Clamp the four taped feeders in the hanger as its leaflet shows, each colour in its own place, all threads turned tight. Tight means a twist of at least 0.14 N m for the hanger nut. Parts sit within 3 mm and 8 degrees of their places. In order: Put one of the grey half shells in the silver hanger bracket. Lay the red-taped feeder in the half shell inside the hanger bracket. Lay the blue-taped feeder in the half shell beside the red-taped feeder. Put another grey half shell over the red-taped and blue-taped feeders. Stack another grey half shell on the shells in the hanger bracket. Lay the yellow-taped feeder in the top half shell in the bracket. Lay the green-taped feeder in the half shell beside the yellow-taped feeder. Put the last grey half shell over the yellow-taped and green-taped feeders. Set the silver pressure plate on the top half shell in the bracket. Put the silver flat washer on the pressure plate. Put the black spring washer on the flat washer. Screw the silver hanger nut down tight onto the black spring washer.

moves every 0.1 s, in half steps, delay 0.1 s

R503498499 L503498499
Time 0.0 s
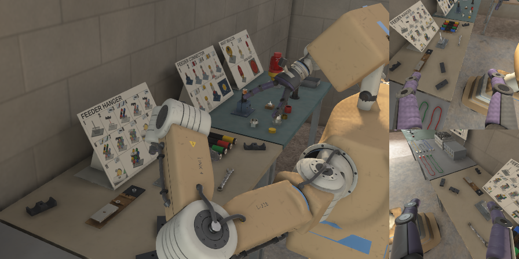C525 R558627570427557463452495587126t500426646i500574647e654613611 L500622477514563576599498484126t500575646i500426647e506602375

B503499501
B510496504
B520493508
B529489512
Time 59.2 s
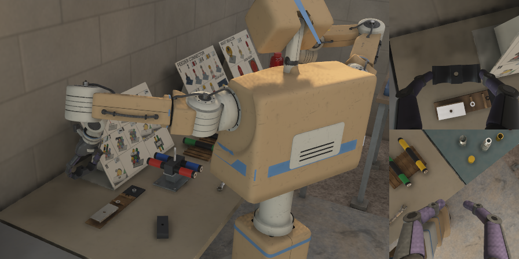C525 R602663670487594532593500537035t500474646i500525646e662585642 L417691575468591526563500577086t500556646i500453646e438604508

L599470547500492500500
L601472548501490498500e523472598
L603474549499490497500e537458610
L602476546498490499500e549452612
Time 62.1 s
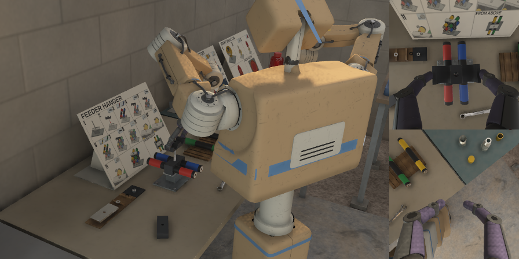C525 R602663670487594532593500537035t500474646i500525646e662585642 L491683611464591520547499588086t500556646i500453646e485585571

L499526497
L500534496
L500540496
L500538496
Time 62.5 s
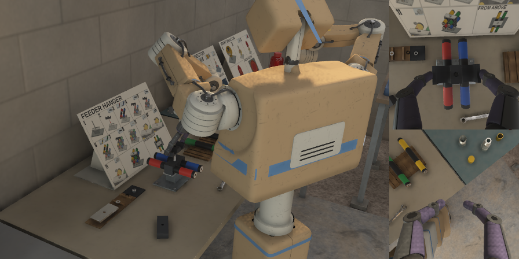C525 R602663670487594532593500537035t500474646i500525646e662585642 L491688611464591520547500588086t500556646i500453646e485589573

L499534497
L499526497
L499516497
hold
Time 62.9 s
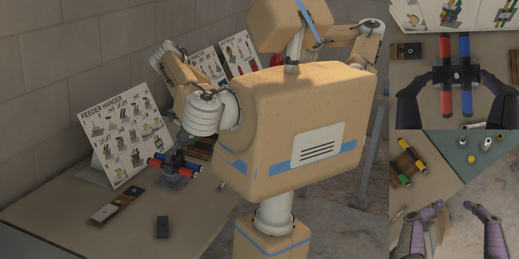C525 R602663670487594532593500537035t500474646i500525646e662585642 L491696611463591520547500588086t500556646i500453646e486595575

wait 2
Lt500490501i500514500
Lt500499500i500500501
Lt500502500i500498500
Lt500504500i500496500
Lt500510500i500488500
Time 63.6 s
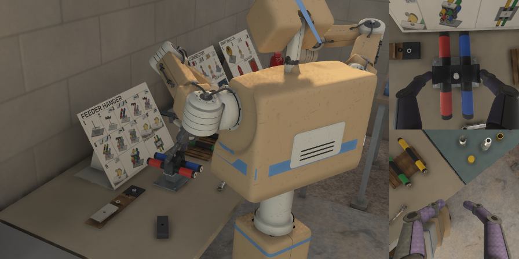C525 R602663670487594532593500537035t500474646i500525646e662585642 L491697611464591520547500588090t500557646i500451647e486596575

Li500487500
Lt500502500i500491500
Lt500497500i500497499
Lt500496500
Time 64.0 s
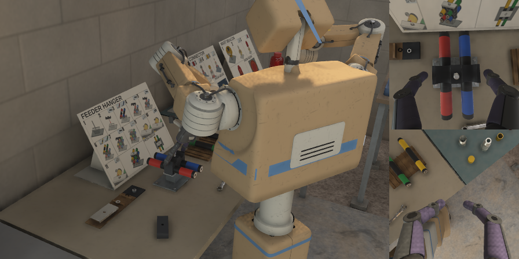C525 R602663670487594532593500537035t500474646i500525646e662585642 L491697611464591520547500588110t500566646i500439647e486596575

Lt500498500i500501500
L500488496t500499500
L500470496
L495446493500502500500
L483424485500504500500
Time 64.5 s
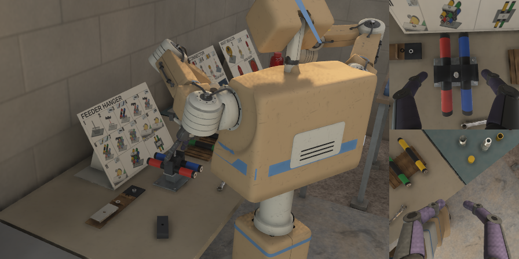C525 R602663670487594532593500537035t500474646i500525646e662585642 L491693611464591520547499588105t500561646i500440647e486594574

L465412471498508499500
L448416456496512498500e441430439
L435428446495514497500e430438425
L426438438496518496500e422448410
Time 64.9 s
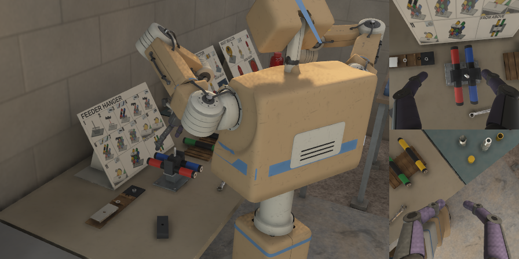C525 R602663670487594532593500537035t500474646i500525646e662585642 L483677605466591522554500584105t500561646i500440647e477581565

L420448436496518496500
L418454435496518498500
L418460432496520498500
L418466432497520496500
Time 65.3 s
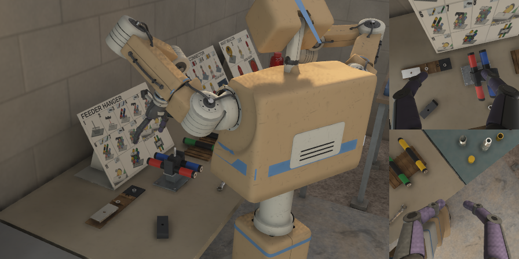C525 R602663670487594532593500537035t500474646i500525646e662585642 L467666592471593524564500576105t500561646i500440647e460572544

L416472431497518496500
L418478432496514498500e447538382
L431486441498510499500e462542405
L448496456498506499500e477532435
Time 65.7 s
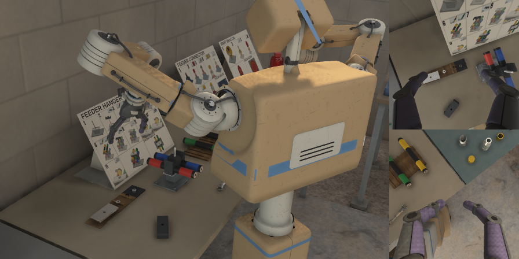C525 R602663670487594532593500537035t500474646i500525646e662585642 L450661578477594526573500568105t500561646i500440647e447575518

L470502474499504502500e491516469
hold
L500498496
hold
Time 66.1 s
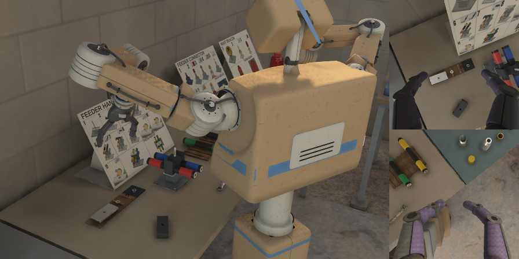C525 R602663670487594532593500537035t500474646i500525646e662585642 L444662574477594526575500566105t500561646i500440647e444580508

hold
hold
hold
L502498501
hold
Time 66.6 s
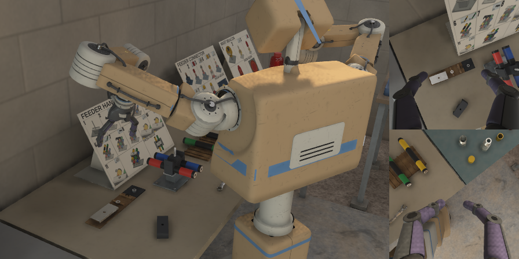C525 R602663670487594532593500537035t500474646i500525646e662585642 L444662574477594526575500566105t500561646i500440647e444580508

hold
hold
hold
B500498507
B498496520
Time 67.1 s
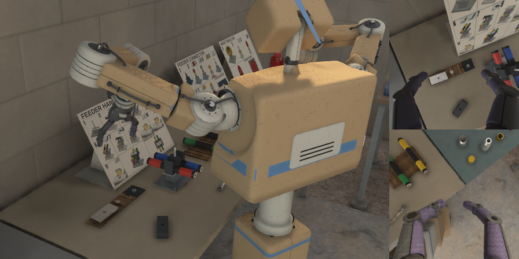C525 R602663670487594532593500537035t500474646i500525646e662585642 L445662574477594526575500566105t500561646i500440647e444580508

B497493536
B496490550
R502496496 B496487560
B495486568
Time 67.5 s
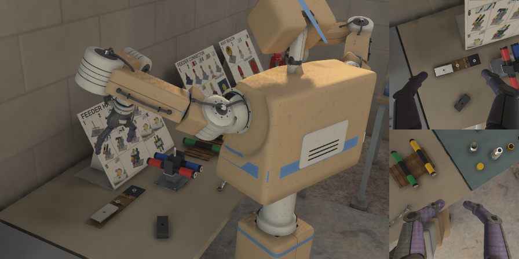C525 R590662673484594530588500547035t500474646i500525646e655585651 L445662560474594523567500574105t500561646i500440647e450580497

B495485574
B495484575
B494484575
B494486571
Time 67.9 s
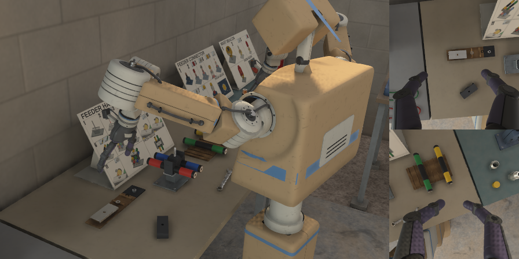C525 R568662675478594526576500565035t500474646i500525646e636585667 L450662534470594517550500587105t500561646i500440647e468580475

B496488561
B497489550
B497492537
B498495524
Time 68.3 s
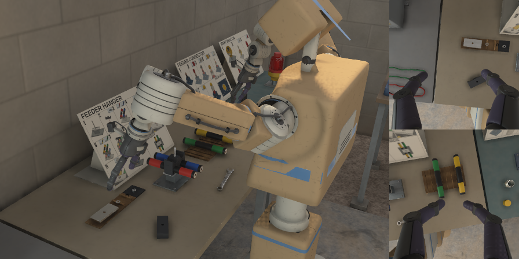C525 R550662674474594522564500577035t500474646i500525646e617585678 L458662515467594512534500594105t500561646i500440647e487580458

hold
hold
hold
hold
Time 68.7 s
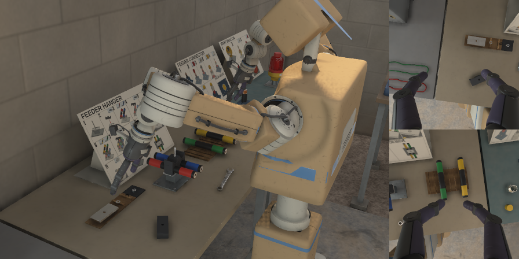C525 R548662673473594521562500578035t500474646i500525646e613585680 L459662512467594511532500595105t500561646i500440647e492580455

hold
R501512507
R497528519500498500500
R491546536500494500500
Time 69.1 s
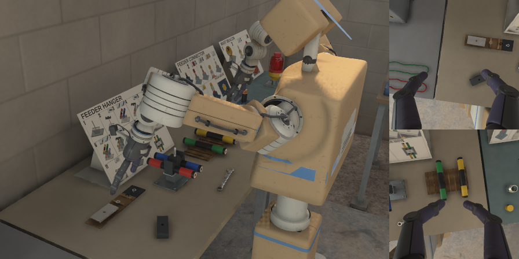C525 R547664674473594521562500578035t500474646i500525646e613586680 L459662512467594511532500595105t500561646i500440647e492580455

R487560549500490500500
R487570558502488501500
R486578560502488501500
R489584555501488503500
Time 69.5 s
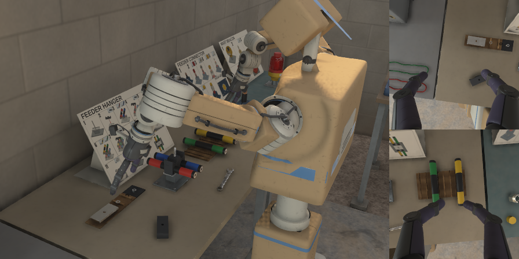C525 R544678685472594519557500582035t500474646i500525646e613593682 L459662512467594511532500595105t500561646i500440647e492580455

R490586542501488503500
R494590530501488503500
R496586518501490503500
R500566509501492503500
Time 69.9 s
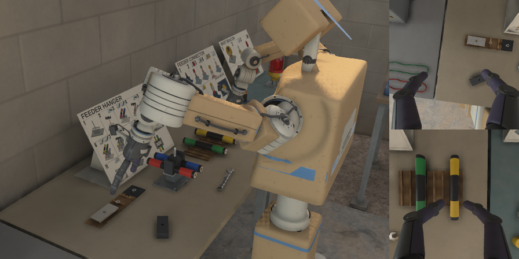C525 R542697693471594517550500587035t500474646i500525646e611603683 L459662512467594511532500595105t500561646i500440647e492580455

R502544501
R501522498
hold
R501498498502500501500
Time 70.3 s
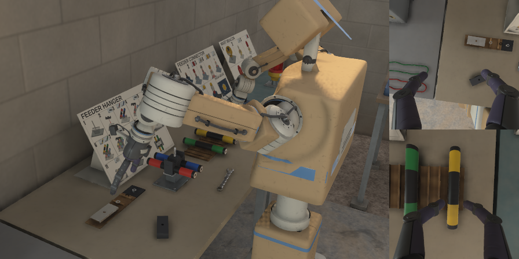C525 R542705694469594516547500588035t500474646i500525646e609608683 L459662512467594511532500595105t500561646i500440647e492580455

hold
hold
R501510498
R501526498
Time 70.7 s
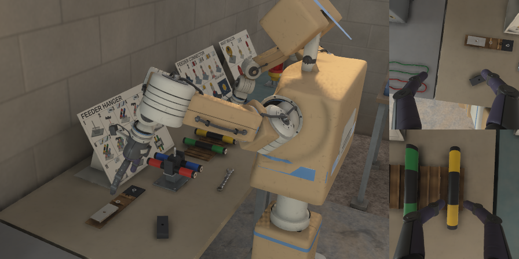C525 R542706694469594517547500588035t500474646i500525646e609608683 L459662512467594511532500595105t500561646i500440647e492580455

R502538496
R502538496
R503528499
R503516499
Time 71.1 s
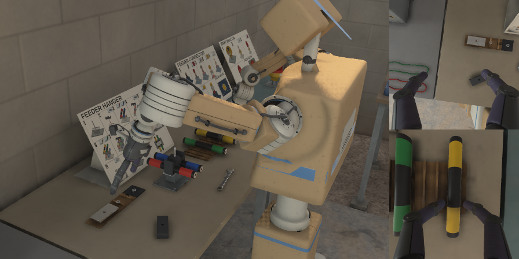C525 R542714693470594517547500588035t500474646i500525646e607612683 L459662512467594511532500595105t500561646i500440647e492580455

R501506498
hold
hold
Rt500505500i500496500
hold
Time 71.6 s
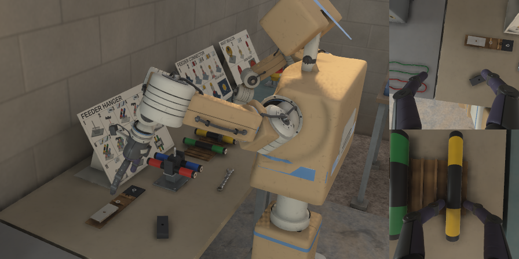C525 R542715694469594517547500588035t500474646i500525646e606613683 L459662512467594511532500595105t500561646i500440647e492580455

Rt500505500i500496500
Rt500505500i500496500
Rt500501500i500496500
R503498499i500496500
Rt500511496i500486495
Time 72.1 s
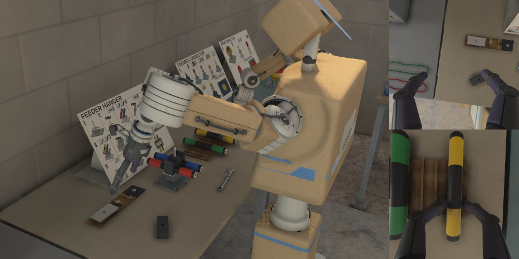C525 R542715694469594517547500588025t500479647i500520647e606613683 L459662512467594511532500595105t500561646i500440647e492580455

Rt500523490i500472487
R503494499t500531484i500462477
R503480499t500529485i500462478
R501462498
R496444489i500461478
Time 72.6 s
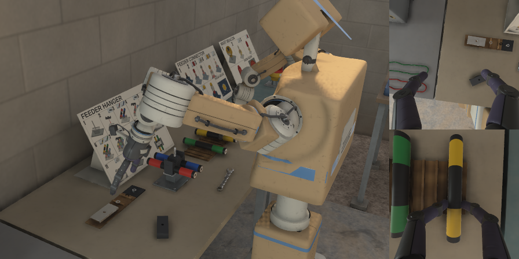C525 R542713694469594517547500588021t500482645i500519646e607612683 L459662512467594511532500595105t500561646i500440647e492580455

R491430478
R478426454
R468428430
R459436412500500500500
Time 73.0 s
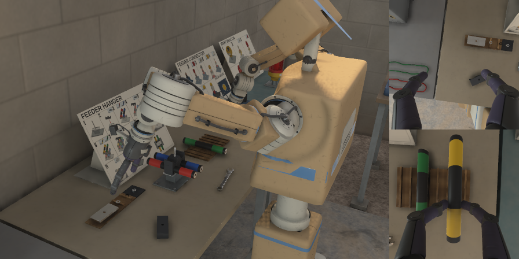C525 R539700687469594517547500588021t500482645i500519646e608607683 L460662512467594511532500595105t500561646i500440647e492580455

R454446408
R454454404499500502500e423464475
R453456401e414464466
R454462399502500501500
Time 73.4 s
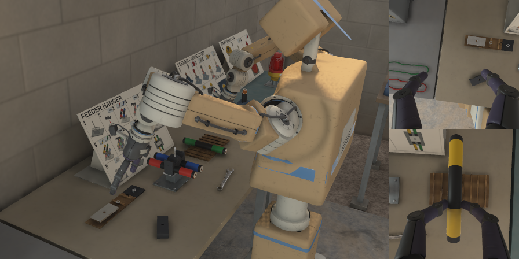C525 R529689668468593517547500588021t500482645i500519646e596600680 L459662512467594511532500595105t500561646i500440647e492580455

R454466399
R453470401
R451472400499500502500
R452474398
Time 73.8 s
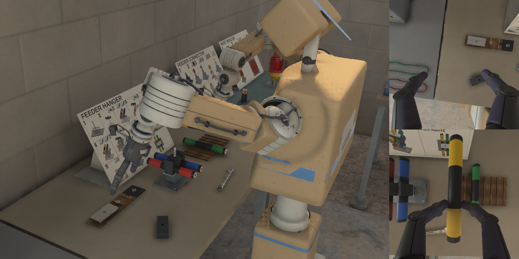C525 R519683647468593518547499588021t500482645i500519646e577594670 L459662512467594511532500595105t500561646i500440647e492580455

R454476399501498503500
R453480401
R453484401
R453488401499500502500e443484403
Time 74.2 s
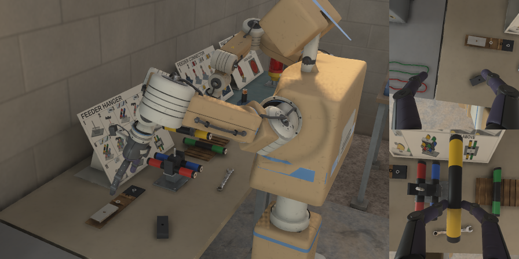C525 R508679626467593518547499588021t500482645i500519646e561591654 L459662512467594511532500595105t500561646i500440647e492580455

R454492399e450482395
R457502407500500504500e458498401
R465514422
R478528454
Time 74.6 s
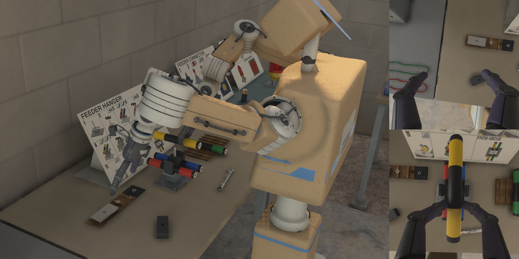C525 R498679606466592518547500588021t500482645i500519646e550589634 L459662511467594511532500595105t500561646i500440647e492580455

R493536483
R501540498
R504534500e492536498
R504520502
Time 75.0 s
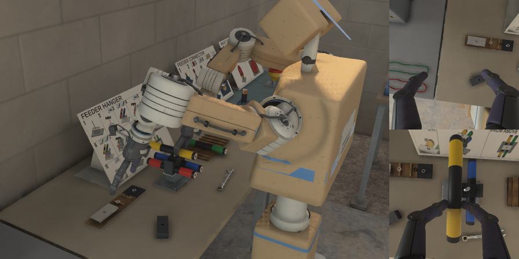C525 R496687602466592518547500588021t500482645i500519646e547595627 L459662512467594511532500595105t500561646i500440647e492580455

hold
R504498500
hold
hold
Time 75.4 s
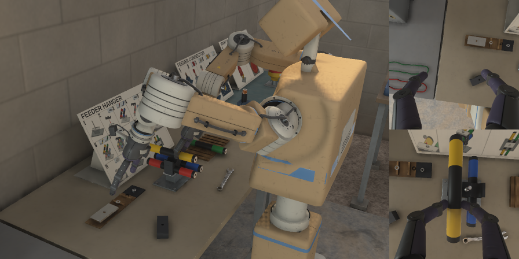C525 R496689602465592518547500588021t500482645i500519646e546598627 L459662512467594511532500595105t500561646i500440647e492580455

R503498504
R504500504502502501500
R504508504
R504518502
R504522502
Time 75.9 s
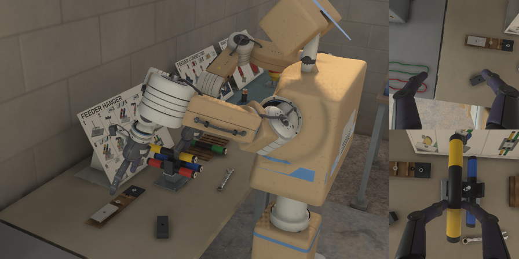C525 R496690602465592519548500588021t500482645i500519646e546599627 L459662512467594511532500595105t500561646i500440647e492580455

R504522502
R504514502
R503508499499500502500
hold
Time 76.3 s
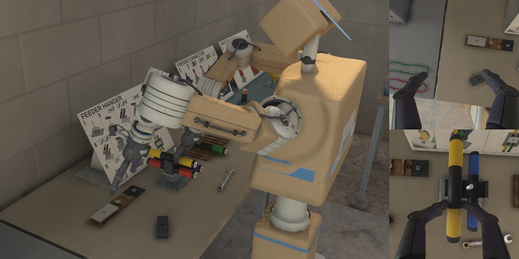C525 R496694603465592519548500588021t500482645i500519646e546602627 L459662512467594511532500595105t500561646i500440647e492580455

hold
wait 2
R504498502
R505498503
R505496503
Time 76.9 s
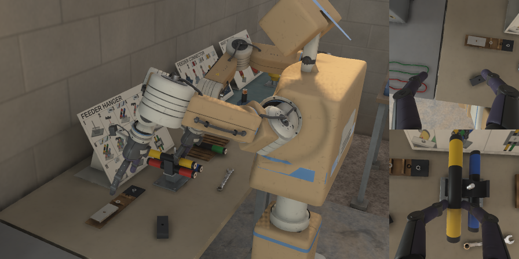C525 R496695602465592519548500588021t500482645i500519646e546602627 L459662512467594511532500595105t500561646i500440647e492580455

hold
R504496502
hold
R504498502t500521491i500469484
Rt500507497i500489496
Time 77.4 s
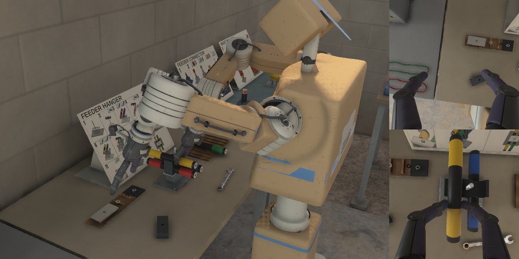C525 R496695603465592519548500588021t500482645i500519646e546602627 L459662512467594511532500595105t500561646i500440647e492580455

Rt500499500i500501500
Rt500497500i500503500
Rt500496500i500504500
hold
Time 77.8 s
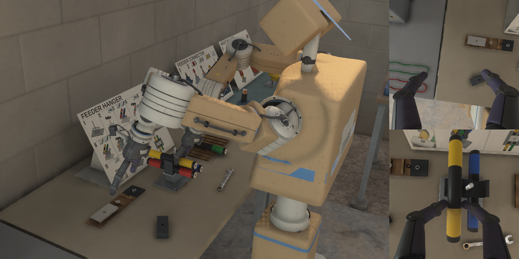C525 R496695603465592519548500588026t500479646i500522646e546602627 L459662512467594511532500595105t500561646i500440647e492580455

hold
Rt500498500i500502500
R504494502t500498500
R504480502
R504462504
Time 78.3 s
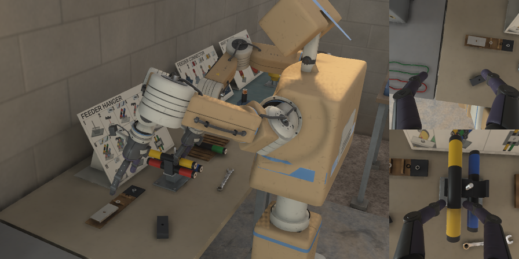C525 R496695603465592519548500588033t500476646i500525646e546602627 L459662512467594511532500595105t500561646i500440647e492580455

R516452526t500499500
R531452555
R542470581499500497500
R549488594
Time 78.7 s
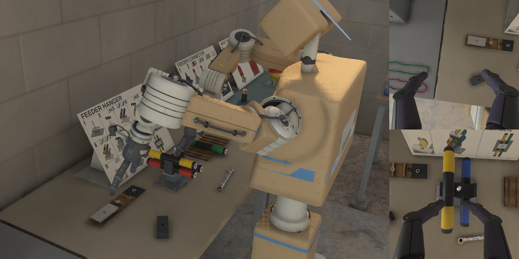C525 R499687608464592519548500588034t500474646i500525646e548596634 L459662512467594511532500595105t500561646i500440647e492580455

R551502599
R551508599499500497500
R550514596
R549518596499500497500
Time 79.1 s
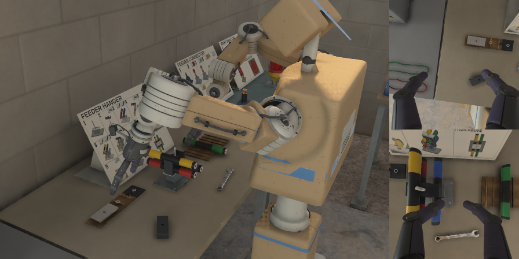C525 R509686628466592518547500588034t500474646i500525646e559594653 L459662512467594511532500595105t500561646i500440647e492580455

R550522596499500497500e566510569
R550526596499500497500
R548528593499500497500
R548534593
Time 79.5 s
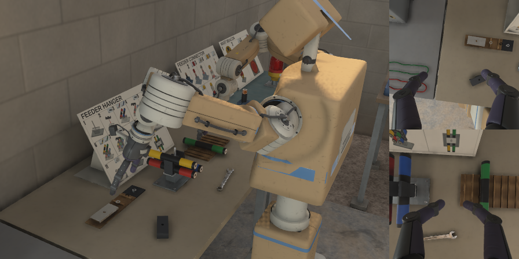C525 R518691648467593517547500588034t500474646i500525646e573596668 L459662512467594511532500595105t500561646i500440647e492580454

R544538587
R539542575500500500500e561542535
R529544554e542544523
R517536529e519534512
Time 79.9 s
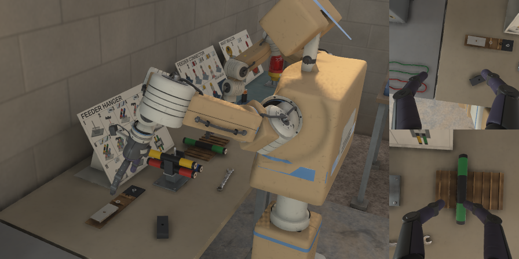C525 R527700666469593517547500588034t500474646i500525646e588603678 L459662512467594511532500595105t500561646i500440647e492580454

R506520510500500500500
hold
hold
hold
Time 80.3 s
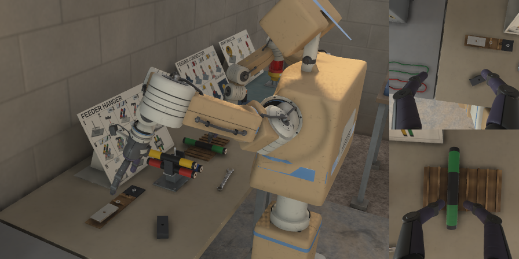C525 R529705670469594516547500588034t500474646i500525646e591608679 L459662512467594511532500595105t500561646i500440647e492580454

hold
hold
R502496496
R500496496
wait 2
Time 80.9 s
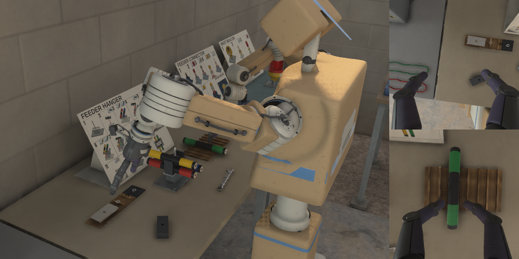C525 R529705670469594516547500588034t500474646i500525646e591607679 L459662512467594511532500595105t500561646i500440647e492580455

hold
R503514499
R503528499
R503538499
